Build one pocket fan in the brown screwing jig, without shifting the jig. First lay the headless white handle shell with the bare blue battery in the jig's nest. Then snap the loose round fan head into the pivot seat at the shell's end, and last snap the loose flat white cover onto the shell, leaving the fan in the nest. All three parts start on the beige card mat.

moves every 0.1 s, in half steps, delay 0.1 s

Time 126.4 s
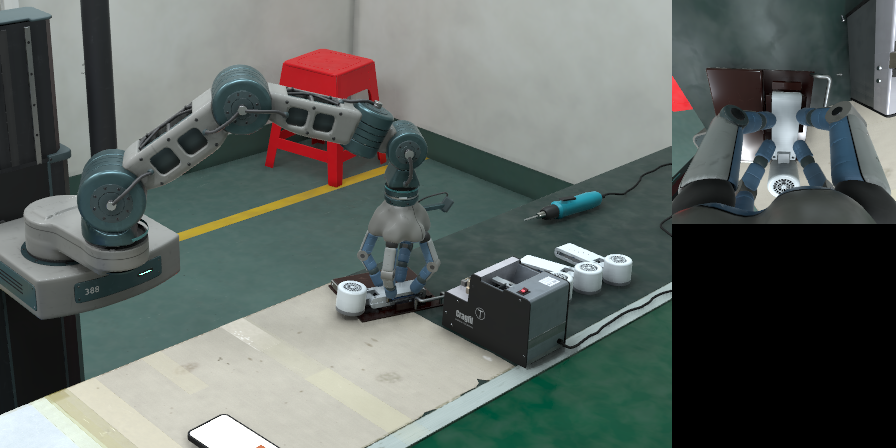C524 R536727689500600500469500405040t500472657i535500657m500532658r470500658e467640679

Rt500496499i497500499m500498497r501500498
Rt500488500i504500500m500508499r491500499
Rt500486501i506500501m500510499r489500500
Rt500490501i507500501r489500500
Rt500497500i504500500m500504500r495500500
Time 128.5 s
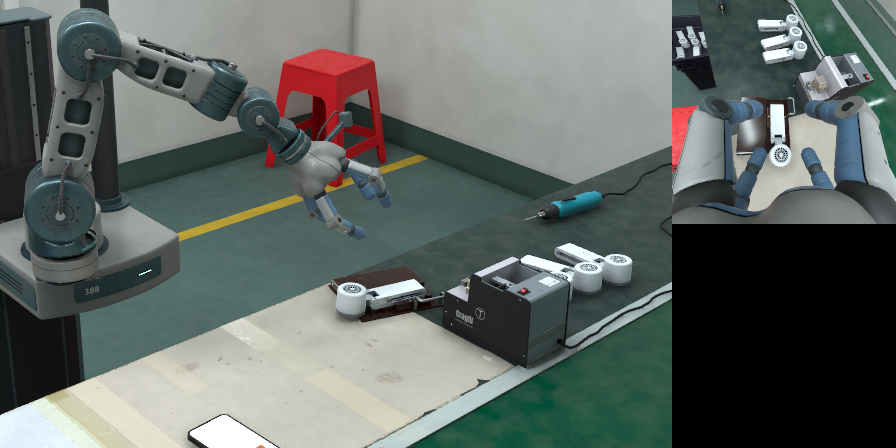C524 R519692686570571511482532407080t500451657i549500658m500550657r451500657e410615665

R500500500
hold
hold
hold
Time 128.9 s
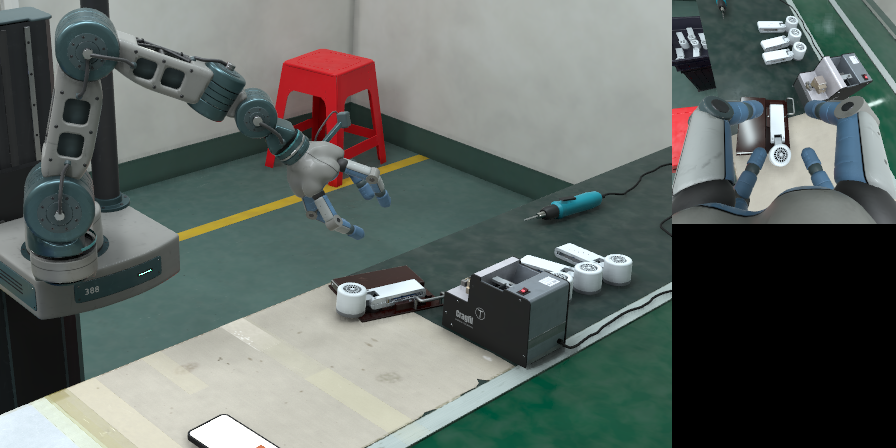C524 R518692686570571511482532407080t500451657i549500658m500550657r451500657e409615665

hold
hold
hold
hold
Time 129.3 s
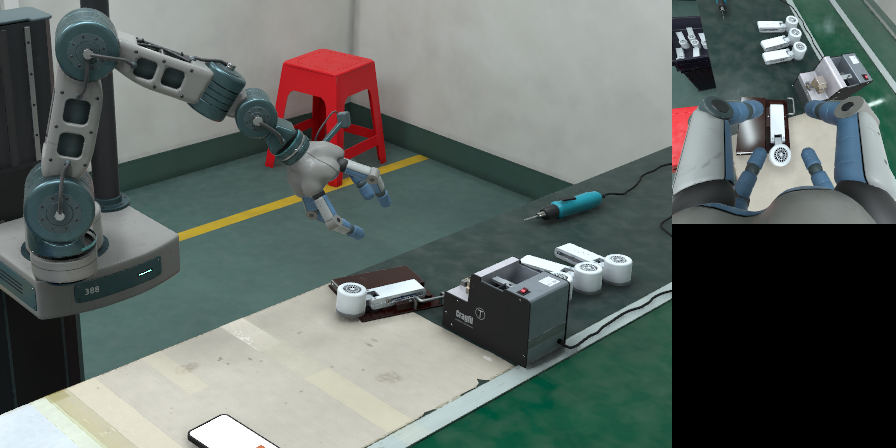C524 R518692686570571511482532407080t500451657i549500658m500550657r451500657e409615665

done
